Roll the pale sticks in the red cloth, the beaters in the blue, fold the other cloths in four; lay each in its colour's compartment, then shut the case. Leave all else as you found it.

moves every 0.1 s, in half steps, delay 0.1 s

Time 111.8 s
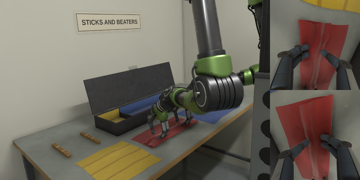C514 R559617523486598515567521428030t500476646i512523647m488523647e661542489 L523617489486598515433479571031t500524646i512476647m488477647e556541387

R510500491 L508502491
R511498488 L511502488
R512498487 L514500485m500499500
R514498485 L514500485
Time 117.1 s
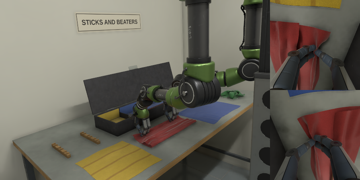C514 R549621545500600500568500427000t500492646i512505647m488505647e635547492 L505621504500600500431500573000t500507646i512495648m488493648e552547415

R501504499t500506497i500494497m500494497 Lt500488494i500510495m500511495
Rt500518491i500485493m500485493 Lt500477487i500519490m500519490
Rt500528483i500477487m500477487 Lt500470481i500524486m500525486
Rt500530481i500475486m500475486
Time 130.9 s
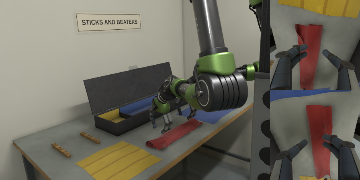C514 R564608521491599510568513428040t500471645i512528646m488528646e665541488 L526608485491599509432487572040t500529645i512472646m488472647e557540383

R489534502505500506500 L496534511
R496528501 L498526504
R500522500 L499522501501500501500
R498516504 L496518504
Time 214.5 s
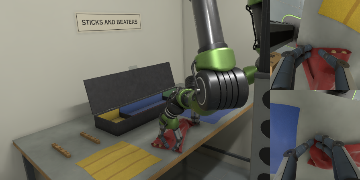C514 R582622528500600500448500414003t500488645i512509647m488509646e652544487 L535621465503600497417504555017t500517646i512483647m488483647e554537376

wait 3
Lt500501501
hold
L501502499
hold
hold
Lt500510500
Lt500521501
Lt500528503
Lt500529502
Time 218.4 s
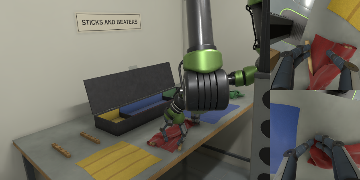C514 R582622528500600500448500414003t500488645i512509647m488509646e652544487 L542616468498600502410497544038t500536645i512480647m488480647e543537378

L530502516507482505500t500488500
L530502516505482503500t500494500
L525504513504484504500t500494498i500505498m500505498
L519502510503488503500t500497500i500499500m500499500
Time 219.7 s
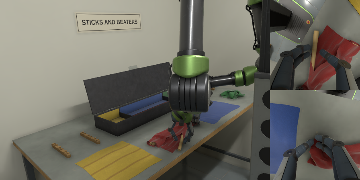C514 R582622528500600499448499414003t500488645i512509647m488509646e652544487 L548617471494600506405492531024t500521645i512480647m488480647e538540385

L498516494
L499516496
L500514497
L500510500
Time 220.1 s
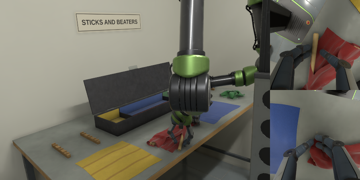C514 R582622528500600500448500414003t500488645i512509647m488509646e652544487 L547620470494600506405492531024t500521645i512480647m488480647e538540385

hold
hold
hold
Lt500496500i500504500m500505500
Lt500495500i500505500m500506500
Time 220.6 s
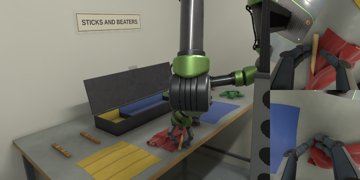C514 R582622528500600500448500414003t500488645i512509647m488509646e652544487 L547621470494600506405492531024t500521645i512480647m488480647e538540385

Lt500495500i500505500
Lt500495500i500505500m500506500
Lt500495500i500505500m500506500
Lt500495500i500505500m500506500
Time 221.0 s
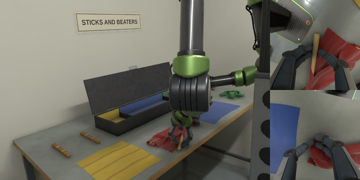C514 R582622528500600500448500414003t500488645i512509647m488509646e652544487 L547621471494600506405492531012t500515645i512486647m488486647e538540385

Lt500501500i500505500m500501499
Lt500495498i500503499m500505498
Lt500488495i500508496m500510496
Lt500484493i500511495m500513495
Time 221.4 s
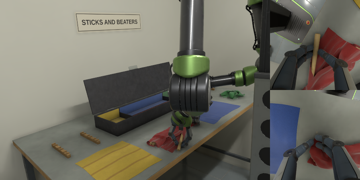C514 R582622528500600500448500414003t500488645i512509647m488509646e652544487 L547621471494600506405492531010t500516646i512488647m488488647e538540385

Lt500485494
Li500510496
hold
hold
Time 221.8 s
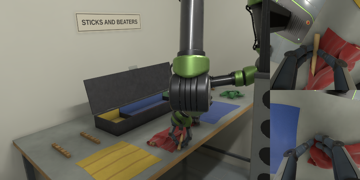C514 R582622528500600500448500414003t500488645i512509647m488509646e652544487 L547621471494600506405492531008t500513645i512489647m488489647e538540385

L500498497
hold
L500494494
L499492493
L495492488
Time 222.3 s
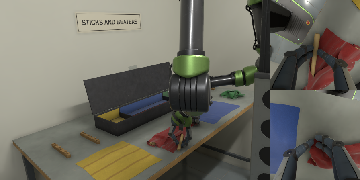C514 R582622528500600499448499414003t500488645i512509647m488509646e652544487 L547620470494600506405492531008t500513645i512489647m488489647e538540384

L491494487500502500500
L488496487
L487498488500504500500
L484498488501504501500
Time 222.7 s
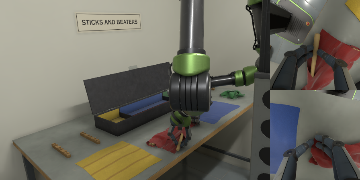C514 R582622528500600500448500414003t500488645i512509647m488509646e652544487 L545620468494600506406493533008t500513645i512489647m488488647e538538382

L485498486501504501500
L485498486500504500500
L485498486500504500500
L485498486500504500500
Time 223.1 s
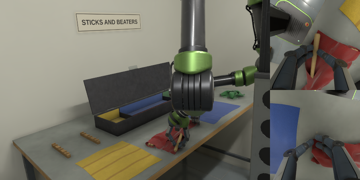C514 R582622528500600500448500414003t500488645i512509647m488509646e652544487 L542620466494600506407492535008t500513645i512489647m488488647e538537378

L485498486500504500500
L484496488500504500500
L484496488500504500500
L482498486501506501500
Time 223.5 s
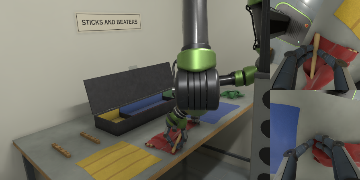C514 R582622528500600500448500414003t500488645i512509647m488509646e652544487 L540619463495600506408493537008t500513645i512489647m488488647e540535375

L482498486
L482498489501506501500
L481498490
L479500492500506500500
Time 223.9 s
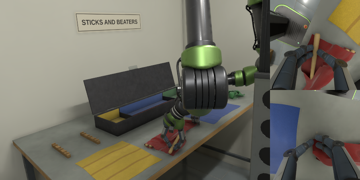C514 R582622528500600500448500414003t500488645i512509647m488509646e652544487 L537619462494600507409492540008t500513645i512489647m488488647e542534372

L479500492500506500500
L479498492500506500500
L479498492500506500500
L478498490
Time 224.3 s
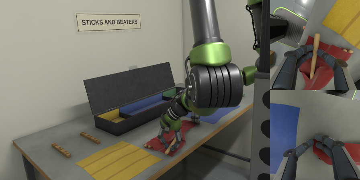C514 R582622528500600500448500414003t500488645i512509647m488509646e652544487 L533619460495600507410492543008t500513645i512489647m488488647e549533369

L478498490501506501500
L478498490501506501500
L479498492501506501500
L479500492500506500500
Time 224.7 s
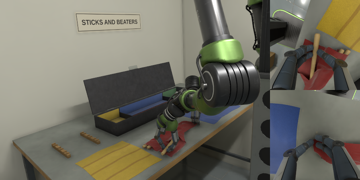C514 R582622528500600500448500414003t500488645i512509647m488509646e652544487 L529619459495600507412492546008t500513645i512489647m488488647e555532367

L479500492
L482500492500504500500
L486500493
hold
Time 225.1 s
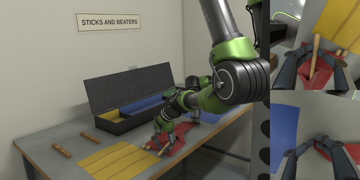C514 R582622528500600500448500414004t500488645i512509647m488509646e652544487 L526619457495600507413492549008t500513645i512489647m488488647e564531368

hold
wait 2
L500498500
hold
hold
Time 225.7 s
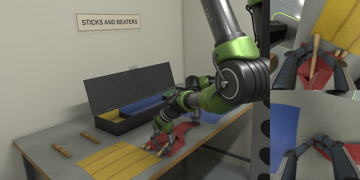C514 R582622528500600500448500414004t500488645i512509647m488509646e652544487 L525619457495600508413492549008t500513645i512489647m488488647e565531368

L499500499500502500500
L495500497
L489500494
L486498491500502500500
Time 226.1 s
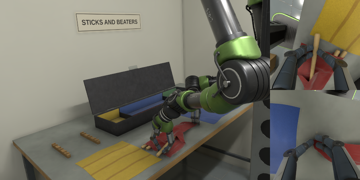C514 R582622528500600500448500414004t500488645i512509647m488509646e652544487 L524619457495600507414492550008t500513645i512489647m488488647e567531368

L485498489
L484498488500504500500
L482500489
L482500489
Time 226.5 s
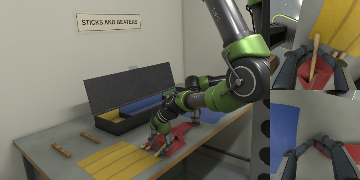C514 R582622528500600500448500414004t500488645i512509647m488509646e652544487 L522619455495600507415492551008t500513645i512489647m488488647e575530371

L482500489500502500500
L482498489500502500500
L482498489500504500500
L482498489
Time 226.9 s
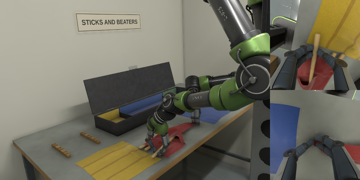C514 R582622528500600500448499414004t500488645i512509647m488509646e652544487 L519619453496600507415492553008t500513645i512489647m488488647e582530375

L482500489
L482500489500502500500
L482500489
L484498491500504500500
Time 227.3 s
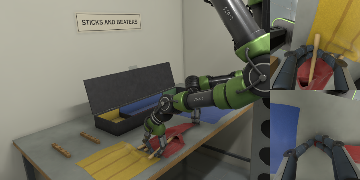C514 R582622528500600500448499414004t500488645i512509647m488509646e652544487 L516619451496600507416493554008t500513645i512489647m488488647e586530379

L485498492
L489498494
L493498495
hold
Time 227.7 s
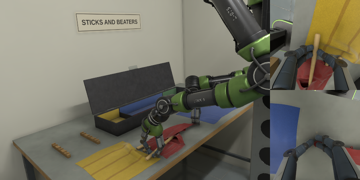C514 R582622528500600500448499414004t500488645i512509647m488509646e652544487 L514618450496600507417492555008t500513645i512489647m488488647e591531384

L499500499
hold
hold
hold
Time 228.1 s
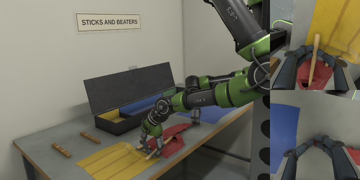C514 R582622528500600500448499414004t500488645i512509647m488509646e652544487 L513618450496600507417492555008t500513645i512489647m488488647e591531385

hold
hold
hold
hold
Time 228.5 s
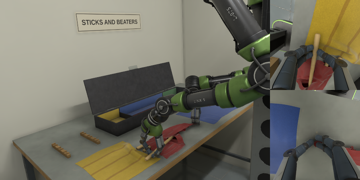C514 R582622528500600500448499414004t500488645i512509647m488509646e652544487 L513619450496600507417492555008t500513645i512489647m488488647e591531385

hold
hold
hold
hold
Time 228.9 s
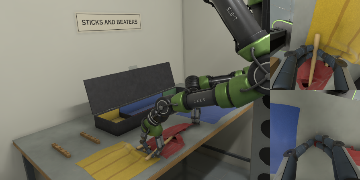C514 R582622528500600500448499414004t500488645i512509647m488509646e652544487 L513619450496600507417492555008t500513645i512489647m488488647e591531385

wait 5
R501490499
R501482499
R500480500t500499500i500503500m500503500
hold
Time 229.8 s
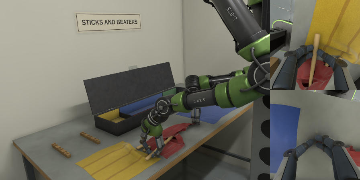C514 R582620528500600500448499414004t500488645i512509647m488509646e653544487 L513619450496600507417492555008t500513645i512489647m488488647e591531385

hold
hold
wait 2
R499496499500494500500t500495500i500505500m500505500
R496490498500486500500t500487500i500513500m500513500
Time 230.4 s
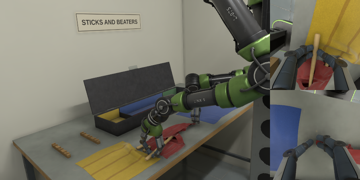C514 R582619528500600499448499414008t500487645i512512647m488512646e653544487 L513618450496600507417492555008t500513645i512489647m488488647e591531385

R492480497500474500500t500486500i500513500m500513500
R490474495500466500500i500510500
R486474493500460500500
R486476493500460500500
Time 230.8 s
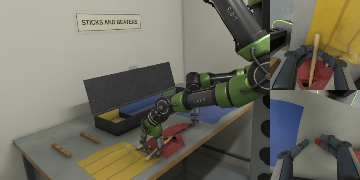C514 R581616528500600499459499409033t500474645i512524647m488524646e655544487 L513619450496600507417492555008t500513645i512489647m488488647e591531385

R485484492500458500500
R486490493501460501500
R485496492501460501500
R485498492501460501500
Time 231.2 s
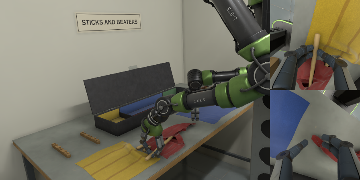C514 R578613526500600500486500401036t500473645i512526647m488525646e658543487 L513619450496600507417492555008t500513645i512489647m488488647e591531385

R485498492500458500500 Lt500487495m500514494
R486498491499458501500
R486498491499460501500
R485498492499460501500
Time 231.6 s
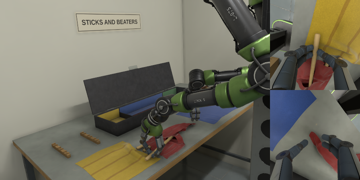C514 R576613525500600500507500400036t500473645i512526647m488525646e659542487 L513618450496600507417492555008t500513645i512489647m488488647e591531385

R485498492500460500500
R485500492501458501500
R485500492501460501500
R486500493501460501500
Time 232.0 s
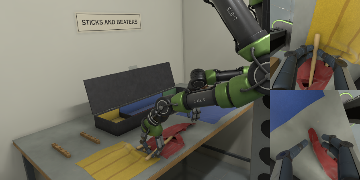C514 R573613524500600500531500405036t500473645i512526647m488526646e661542487 L513618450496600507417492555008t500513645i512489647m488488647e591531385

R489498494500466500500
R492498494500474500500
R495498497499484501500
hold
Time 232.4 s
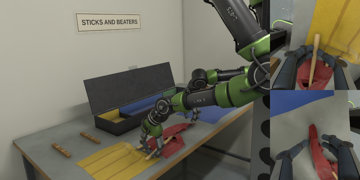C514 R571612522500600500551500414036t500473645i512526647m488526646e662541486 L513618450496600507417492555008t500513645i512489647m488488647e591531385

hold
R500500500500500500500
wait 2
R500506500
R501514501
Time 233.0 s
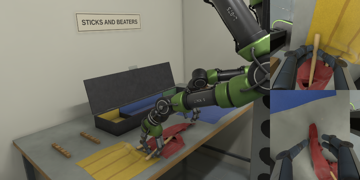C514 R571612522500600500553500415036t500473645i512526647m488526646e662541486 L513618450496600507417492555008t500513645i512489647m488488647e591531385

R501522504
R502530506
R501532507
R501530504501500499500
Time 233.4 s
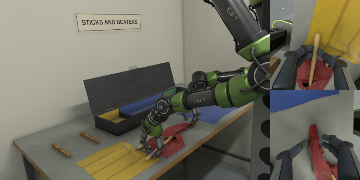C514 R571616523500600500553500415036t500473645i512526647m488526646e662542486 L513618450496600507417492555008t500513645i512489647m488488647e591531385

R500524503
R500520500
R500516500
R500512500
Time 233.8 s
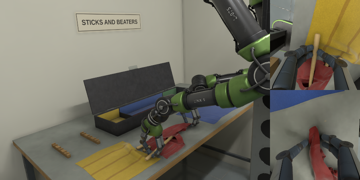C514 R571621524501600500553500415036t500473645i512526647m488526646e660542486 L513618450496600507417492555008t500513645i512489647m488488647e591531385

hold
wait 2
Rt500504500i500495500m500496500
hold
Rt500504500m500496500
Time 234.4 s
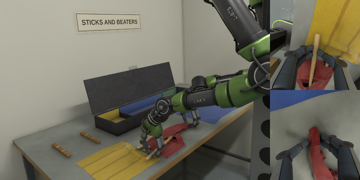C514 R571622524500600500553500415035t500473645i512526646m488525646e660542486 L514618450496600507417492555008t500513645i512489647m488488647e591531385

Rt500504500i500495500m500496500
Rt500504500i500495500m500496500
Rt500504500m500496500
Rt500504500i500495500m500496500
